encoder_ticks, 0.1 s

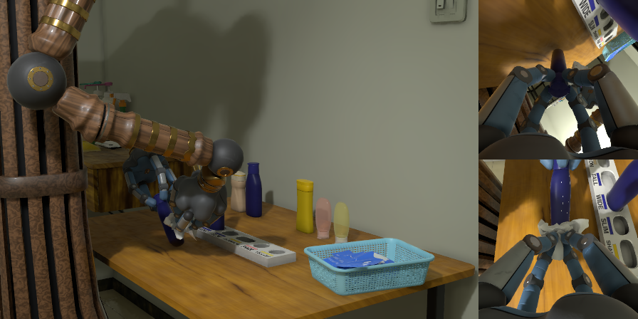R joints -8 -35 12 105 56 -83 26, 222 -97 91, -6 75 -66, 74 -41 -53, 0, tips 0 -10 181, 13 3 182, 2 10 180, -12 -3 181. L joints -14 -41 10 109 61 -71 171, 216 71 110, 6 -78 -63, 99 10 -4, 24, tips 0 22 178, 20 0 179, -1 -22 178, -24 0 179. Torso joints 573. Camera -340 -1623 495, 42 90 -15, 91 -42 -1
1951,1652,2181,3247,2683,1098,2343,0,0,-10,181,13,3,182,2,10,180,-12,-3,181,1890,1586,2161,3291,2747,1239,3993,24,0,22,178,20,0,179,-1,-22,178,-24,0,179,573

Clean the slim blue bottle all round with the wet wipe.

1951,1652,2181,3247,2683,1098,2343,0,0,8,170,-12,0,167,0,-11,167,10,0,166,1890,1587,2161,3290,2749,1238,3992,10,0,-3,163,-17,2,154,0,11,155,14,0,153,573
